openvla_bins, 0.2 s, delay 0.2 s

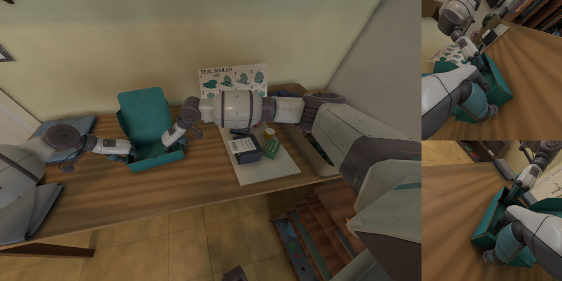R -168 41 714, 3 49 87, -95 29 -13, 28, tips 21 23 154, 22 89 154, 9 55 92. L -369 87 659, 1 50 87, -94 30 -16, 5, tips 21 -38 152, 25 -71 152, 8 -56 74. Base. Camera 591, 0 -66 -75

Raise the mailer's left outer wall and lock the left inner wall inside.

128 128 128 128 128 128 59 128 128 128 128 129 128 128 128 128 129 119 119 127 125 131 56 128 134 129 127 120 129 128 127 136 128 128 128
